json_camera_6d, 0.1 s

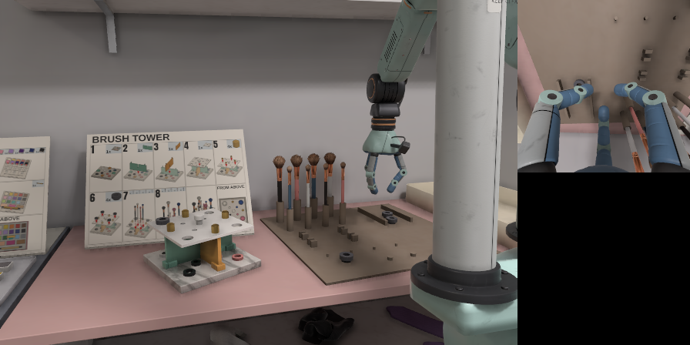R 315 38 1019, 0 98 19, -97 -4 22, 36, tips 0 -26 146, 23 13 146, -23 13 147. Base. Camera 369, -2 -98 -20
{"arm": {"position": [0.315, 0.038, 1.019], "rotation": [-0.229, 0.190, -0.955, -0.973, -0.042, 0.225], "gripper": 0.036, "thumb": [0.000, -0.026, 0.146], "index": [0.023, 0.013, 0.146], "middle": [-0.023, 0.013, 0.147]}, "base": [0.000, 0.000, 0.000]}

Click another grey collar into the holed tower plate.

{"arm": {"position": [0.342, 0.035, 1.067], "rotation": [-0.212, 0.201, -0.956, -0.977, -0.033, 0.209], "gripper": 0.037, "thumb": [0.000, -0.026, 0.146], "index": [0.022, 0.013, 0.147], "middle": [-0.023, 0.013, 0.147]}, "base": [0.000, 0.000, 0.000]}
